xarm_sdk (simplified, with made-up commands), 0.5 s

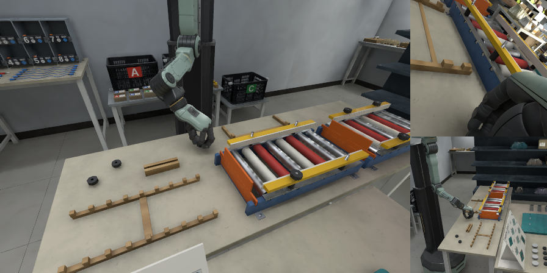R 436 66 34, 2 3 -100, 37 93 4, 23, tips 20 34 148, 30 75 150, 8 76 149, -14 49 72. Base. Camera 1017 83 487, -81 0 -59, -1 100 2
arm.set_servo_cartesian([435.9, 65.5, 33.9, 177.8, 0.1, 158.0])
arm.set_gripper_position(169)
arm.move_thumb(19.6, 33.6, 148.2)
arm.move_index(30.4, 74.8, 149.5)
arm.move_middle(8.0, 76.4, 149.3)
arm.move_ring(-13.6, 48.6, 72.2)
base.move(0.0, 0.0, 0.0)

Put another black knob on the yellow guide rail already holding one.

arm.set_servo_cartesian([453.6, 123.1, 104.1, 177.5, 0.1, 155.6])
arm.set_gripper_position(60)
arm.move_thumb(20.6, 45.6, 145.2)
arm.move_index(29.4, 68.8, 147.6)
arm.move_middle(7.9, 72.0, 147.9)
arm.move_ring(-13.6, 50.3, 68.2)
